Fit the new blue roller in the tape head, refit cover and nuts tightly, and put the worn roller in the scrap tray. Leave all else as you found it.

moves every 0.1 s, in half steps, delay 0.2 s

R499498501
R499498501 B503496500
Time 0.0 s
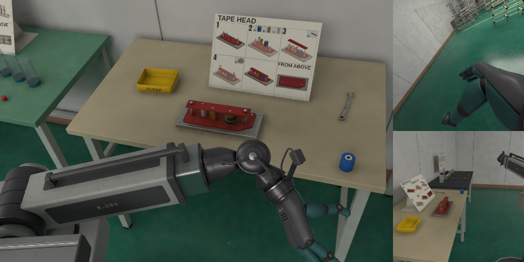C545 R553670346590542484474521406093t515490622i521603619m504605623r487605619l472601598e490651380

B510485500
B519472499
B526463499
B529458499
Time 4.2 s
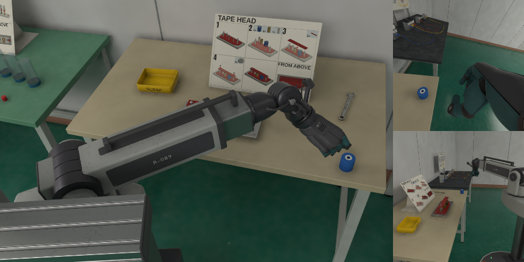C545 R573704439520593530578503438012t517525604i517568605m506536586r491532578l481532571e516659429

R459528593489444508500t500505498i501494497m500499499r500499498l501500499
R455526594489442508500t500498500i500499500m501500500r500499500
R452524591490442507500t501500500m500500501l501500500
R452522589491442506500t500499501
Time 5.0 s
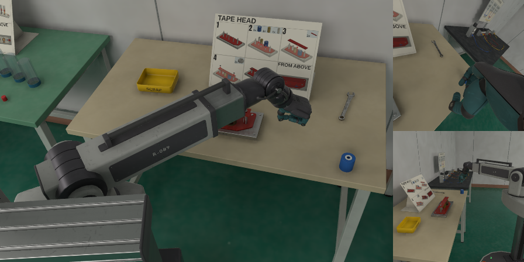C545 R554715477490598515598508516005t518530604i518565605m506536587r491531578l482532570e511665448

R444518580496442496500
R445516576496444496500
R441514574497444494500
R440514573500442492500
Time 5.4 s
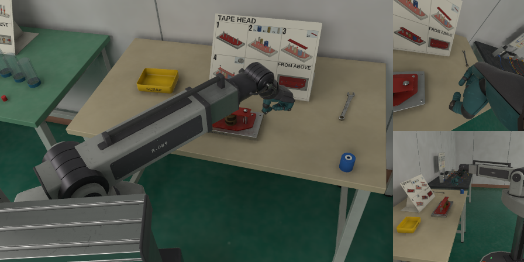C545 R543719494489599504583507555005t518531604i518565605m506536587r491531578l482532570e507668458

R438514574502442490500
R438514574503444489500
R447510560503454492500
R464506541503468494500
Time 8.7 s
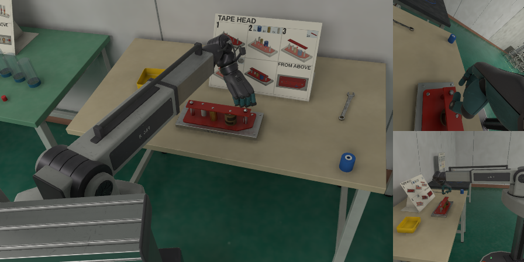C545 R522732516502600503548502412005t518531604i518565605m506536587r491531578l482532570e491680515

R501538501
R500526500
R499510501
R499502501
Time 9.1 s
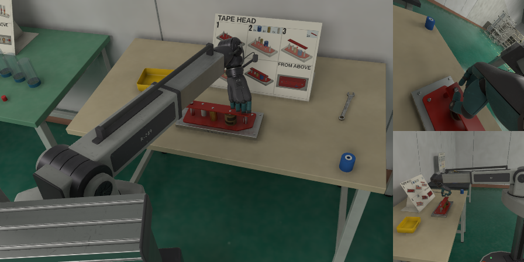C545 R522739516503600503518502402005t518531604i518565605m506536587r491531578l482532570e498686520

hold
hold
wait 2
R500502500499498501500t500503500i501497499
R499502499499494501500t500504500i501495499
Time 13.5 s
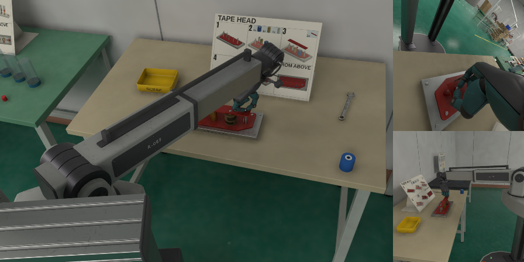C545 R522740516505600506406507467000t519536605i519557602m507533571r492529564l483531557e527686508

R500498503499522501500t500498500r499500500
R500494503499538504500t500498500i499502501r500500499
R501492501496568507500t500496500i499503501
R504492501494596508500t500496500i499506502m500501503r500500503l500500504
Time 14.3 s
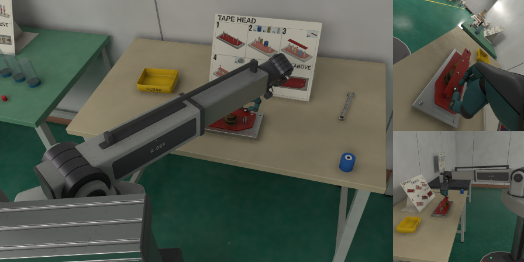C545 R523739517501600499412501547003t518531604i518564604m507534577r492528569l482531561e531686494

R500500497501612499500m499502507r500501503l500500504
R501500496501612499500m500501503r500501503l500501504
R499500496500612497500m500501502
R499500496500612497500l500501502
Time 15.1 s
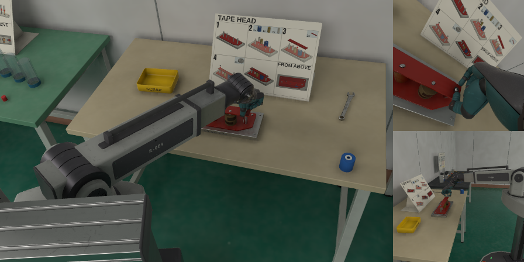C545 R524739515498600500553501585005t518530604i518564604m506536586r492531578l482532570e497685472

R496500501497606497500
R496500501497610497500
R496498501496612496500
R497498503496612496500
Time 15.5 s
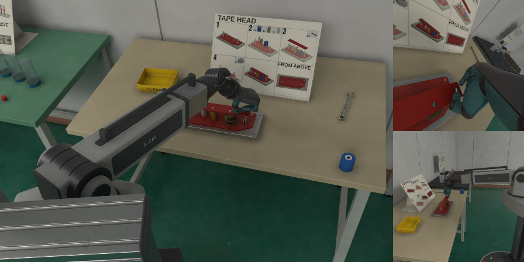C545 R523739514498600501599502514005t518530604i518564604m506536586r492531578l482532570e482685486

R496500504496614499500
R496500504496614499500
R497500506496612499500
R497504506499612499500
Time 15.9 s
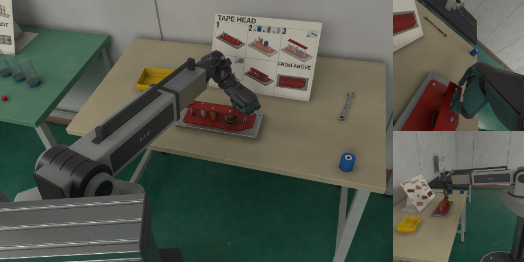C545 R522739515500600502584501445005t518530604i518564604m506536586r492531578l482532570e483686502

R497508506504614499500
R497508506507612499500
R500506506506588500500
R500502503501552501500
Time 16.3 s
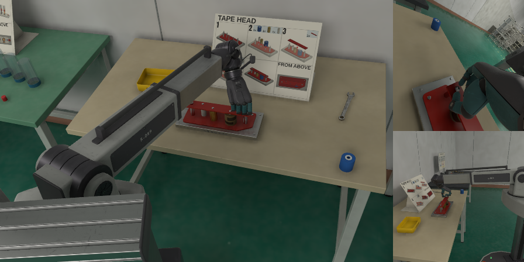C545 R522740516504600505506504400005t518530604i518564604m506536586r492531578l482532570e500687520

R500500500501524501500
hold
hold
R499500501499502501500t500501500
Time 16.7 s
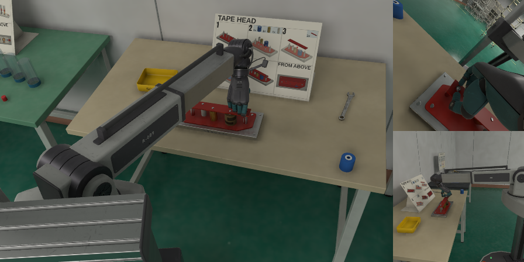C545 R522741516505600506482506402005t518530604i518564604m506536586r492531578l482532570e506687521

R499500501500510500500t499504500i500497500
R499500501500516500500t500505500i501496500
R500498500500512500500i501496500
Ri500495499
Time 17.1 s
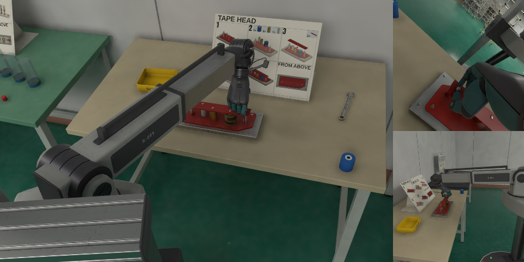C545 R522741516505600505477506403002t517532604i518563605m506536586r492531578l482532570e507687521

Rt500502500i500495499
Rt500497500i501495499
R500500503500498500500t500501498i500497498
R500502503500492500500t500503497m500499497r500499497l501500498
R500502503499480501500t500505498i500496498m500498496r500499496l501499497
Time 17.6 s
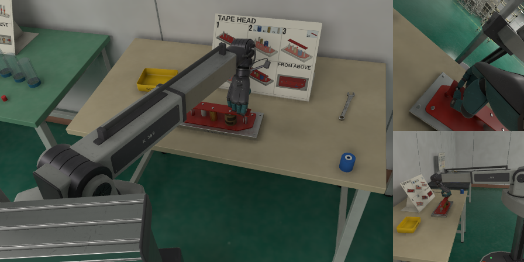C545 R522740516505600505473506404000t518535605i519558604m506536586r492531578l482532570e508687521

R500502500496462501500i501496498m500498496r500499496l501499497
R500502500493430501500t500504498m500499496r500499496l501500497
R500502500491400503500i501495498r500499496l501500497
R501504499491386503500t500505497i501494497m500499496l501500497
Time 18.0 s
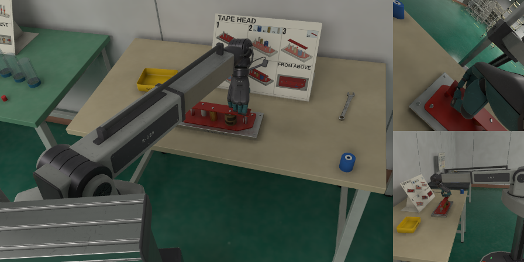C545 R522740516504600505488505401000t518536604i519557603m506535583r492530575l482531567e505687521

R501504499494384503500m500499496r500500496
R503504497497382500500t500506496i501493496m500499496l501500498
R503504497500382500500t501506496i502492496m500499496r500500496l501500498
R504504499500382500500
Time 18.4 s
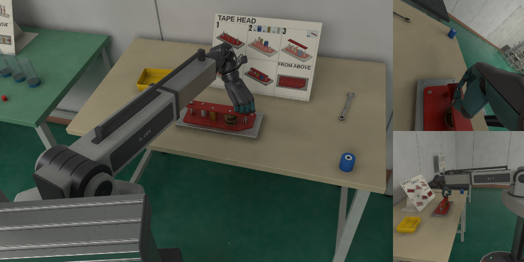C545 R522740515499600500561501421000t517536604i519558603m507534579r492529571l483531563e489687514

R506504500501382499500t501508495i502491495m500500497r500500496l501500498
R504506501503382500500
R503506503501384501500t501509494i500491495m500500497r499500496l501500498
R503506506503390500500
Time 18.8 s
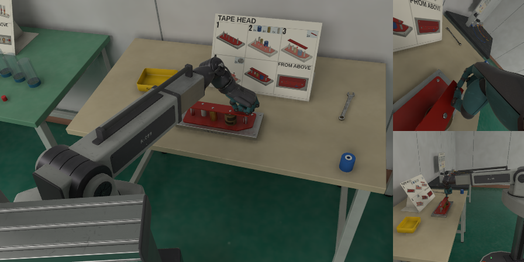C545 R522740514499600499600501495000t518536604i521557603m507533575r492529568l483531561e481686492

R503504506503396500500t501509494m500499497r499500496l500500498
R504504504503396500500
R503504506503394500500
R503504506503392500500
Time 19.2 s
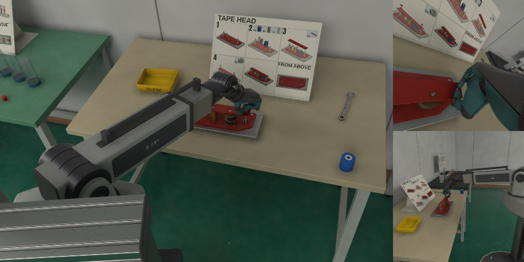C545 R523740515499600499572501569000t517536604i519557603m507533572r492529565l483531558e489686475

R501504507503386500500
R500504508501382501500
R499504507501382501500
R499504507503382503500
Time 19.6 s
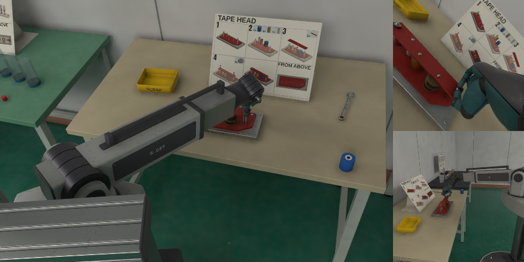C545 R524740515501600499501501600000t518536605i519557603m507532570r492529564l482531557e508686472

R499504507500382503500
R497504506500384500500
R496504504503384497500
R496504504503382494500
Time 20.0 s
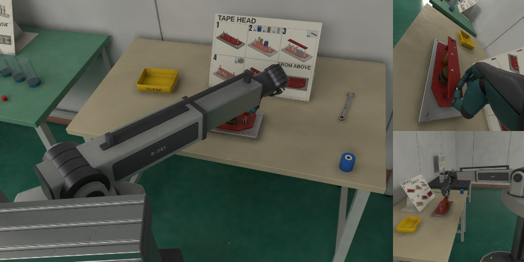C545 R523740516501600500425501566000t518536605i519557603m507532570r492529564l482531557e527687485

R494504503503382492500t501510493r500500499l501500500
R496504501501408493500
R497504503500454497500
hold
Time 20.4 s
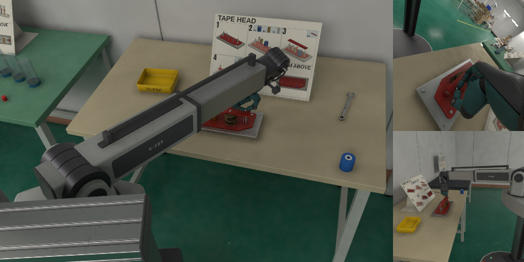C545 R523740516504600504401505486000t518536605i519557603m507532570r492529564l482531557e529686504

hold
R500500503
hold
hold
hold
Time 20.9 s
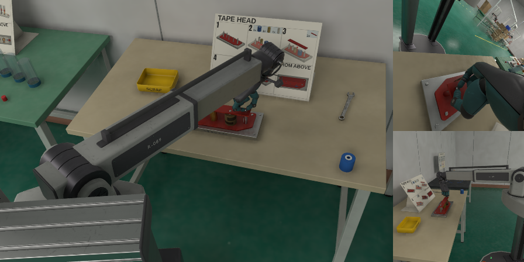C545 R522740516505600505406506467000t518536605i519557603m507532570r492529564l482531557e528686509

R499500501
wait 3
Ri502492496
R500502503t500505497i500496498
R500504503500502500500t500499500i499500500r499500500l499500500
R501504501500506500500i499501500r499500500l499500500
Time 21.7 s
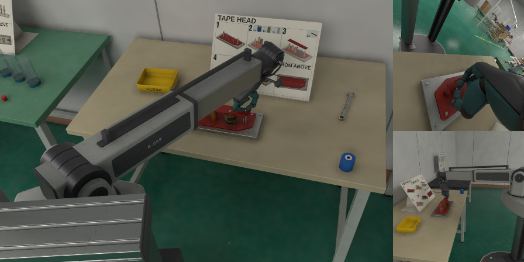C545 R522740516505600505406506467000t518536605i520557603m507532570r492529564l482531557e527686509

R500502503500510500500r501500500l501500500
R501498504499522501500t500498500i500502501r501500500l501500500
R503496503499538504500t500498500i499502501
R503494500496568507500t500495500i499506501m500500502r500500501l500500502
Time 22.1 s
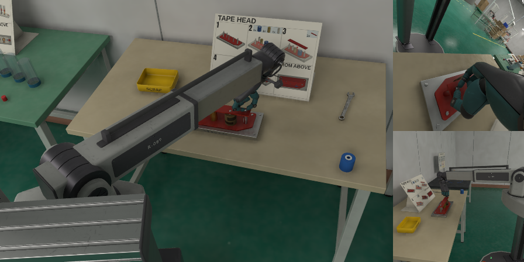C545 R523740517505600505403506476000t518535605i519558603m507532570r492529564l482531557e528686507

R503492500494596508500i499506501m500502506r499500503l500500507
R501494501496610507500m500501506r499501510l501499508
R501498499499614504500t500499499m500502511l500501506
R501500499500614500500m500502507r500501505l501500505
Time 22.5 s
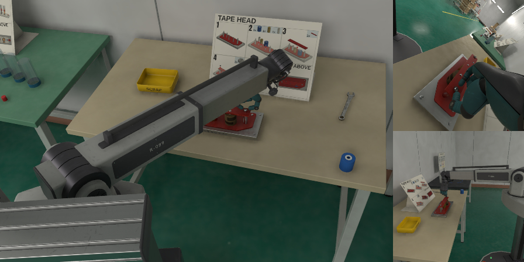C545 R523739516501600500404501527003t518530605i518564605m507533574r492529566l482531560e531686498

R501500499501612499500m500503506r500501503l501500504
R500500497501612499500m500501503r500501503l500501506
R499500496501612499500m500501503r499501503l500502504
R497500497500614497500r499501502l500502503
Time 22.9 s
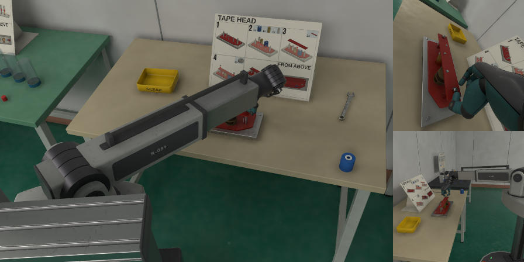C545 R524738516499600499455501589005t518530604i518565605m507535582r492530575l483530567e522686480

R497500497499612496500m499501503
R497500497499608496500
R497500497500604497500
R497500500499604496500m500500501
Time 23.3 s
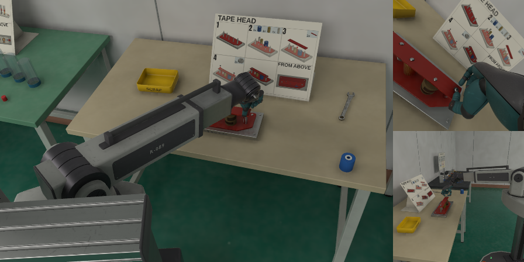C545 R524739515499600499536502593005t518530604i518565605m506536586r491532578l482532570e502685472

R496500501499602496500
R496500501499606496500
R496500501496610496500
R497498503496612496500
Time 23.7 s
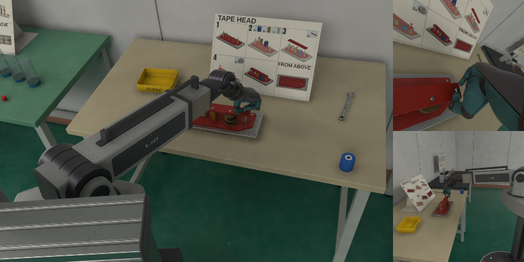C545 R523739514498600501590502543006t518530604i518565605m506536587r491532578l482532570e486685478

R497498503496612496500
R496500504496612499500
R497500506496612499500
R497502506497614500500
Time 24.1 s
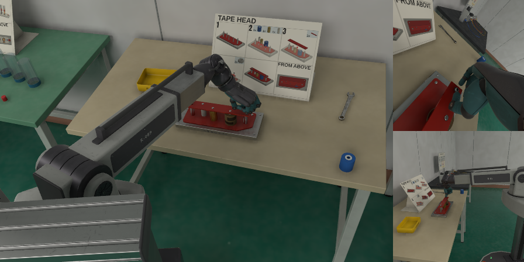C545 R522738515500600501593501464006t518530604i518565605m506536587r491532578l482532570e481685497

R497504506499612499500
R499506504501612499500
R499508504506612500500
R500506503506588500500
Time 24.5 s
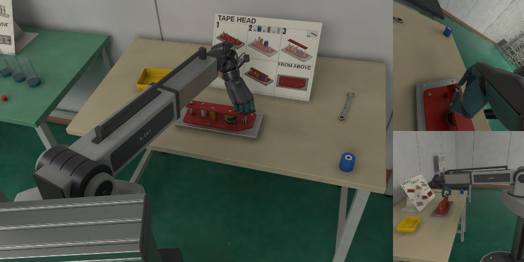C545 R522739515502600502536502407006t518530604i518565605m506536587r491532578l482532570e492686516

R499502501503552500500
R499500501501522501500
R499500501
R500500500500502500500
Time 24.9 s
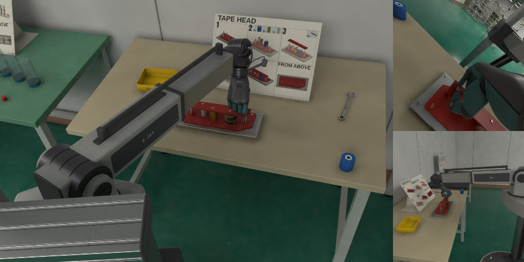C545 R522740516505600505483506402006t518530604i518565605m506536587r491532578l482532570e505687521

hold
R499500501
hold
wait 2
R500500503500508500500t499502500i500498500
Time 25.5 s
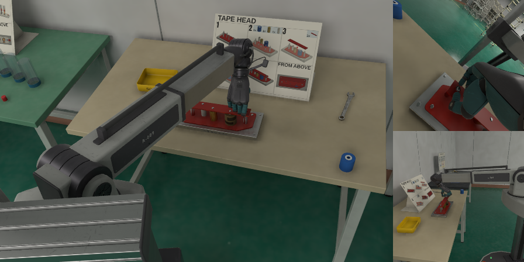C545 R522740516505600505481506402006t518530604i518565605m506536587r491532578l482532570e506686521

R500500503501516501500t499505500i500495499
R500500503501514501500
Ri501495499
Rt500502500i500498500
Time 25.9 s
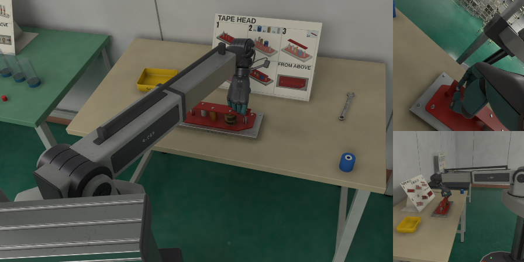C545 R522740516505600505475507404001t517533604i518562604m506536587r491532578l482532570e508686521

Rt500502500i500501500
R499500501500498500500t501502500i500501500
R499500501499492499500t500503500
R500500500497480500500t501502498i501496498m500500499
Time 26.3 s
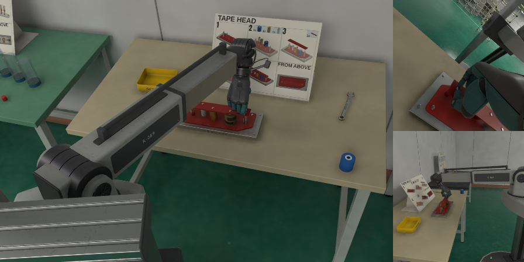C545 R522740516505600506473507404000t517536604i519561604m506536587r491532578l482532570e508686521

R500500500496462501500i501495498m500499497r500499497l501500498
R500502500493430501500t501502498m500498496r500499496l501499497
R499502499491402503500t500503498m500498496l501499497
R501502499491388503500i500496499m500499496r500499496l501500497
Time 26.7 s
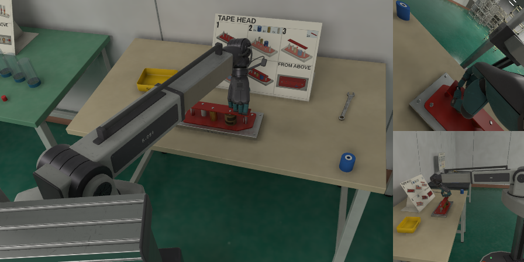C545 R522740516503600504504503400000t518536603i519559603m506535584r491531576l482532568e502687521

R501502499496382501500t500505498r500499496
R503502497499382501500i501495498m500499497r500499496l501500497
R503504497500384500500t501506497m500499496r500499496
R504504499501384499500t501507496i501494497r500499496l501500498
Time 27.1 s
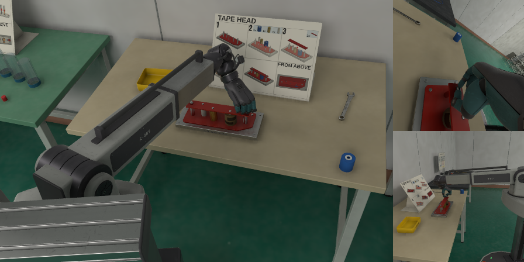C545 R522740515499600500570501428000t517536604i519558603m506534581r491530573l482532565e489687514

R504504499503384500500t502508496m501499496r500499496l501500498
R504504501503382500500
R504504501503384500500t502509494i502493496m500500496r500500496l501500498
R506504503503390500500
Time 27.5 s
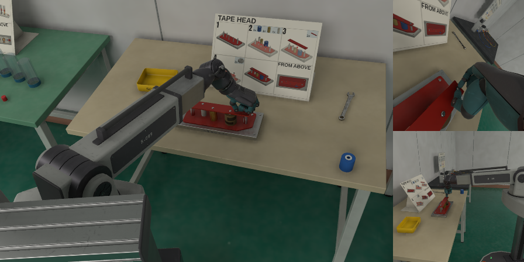C545 R522740515499600499599501517000t517536604i519558603m507533576r492529569l482531561e482686487

R504504504503396500500t501510494i501492496m500500497r500500496l501500498
R503504506504398501500m500500497r500500496l501500498
R504504507503396503500
R504504507503392503500t502511493m500500498r500500497l501500499
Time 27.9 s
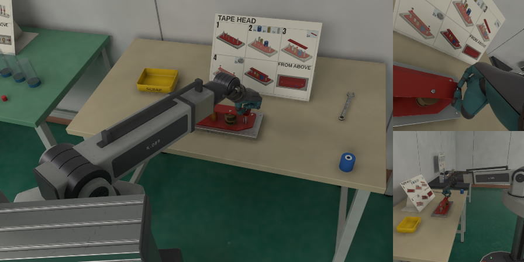C545 R523740515500600499558501582000t517536604i519558603m507533572r492529566l483531558e493686473

R503504509504386501500
R501504510504384501500
R501504510503384503500
R500502508500382503500
